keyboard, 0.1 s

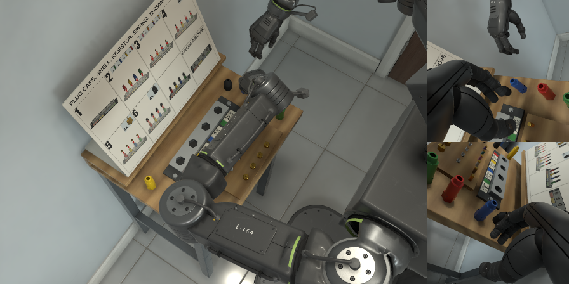R 118 1105 753, 0 100 0, -75 0 -66, 34, tips 13 16 105, 20 62 105, 6 63 105, -8 34 55, -19 33 50. L 88 1022 563, 1 100 -1, 26 -1 -96, 32, tips 13 -17 104, 20 -62 105, 5 -62 105, -8 -34 55, -18 -33 49. Base. Camera 1189, -2 92 39, 100 2 0

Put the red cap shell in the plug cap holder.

R> little 1 0 0 L> d7 f17 w14 q1 z2
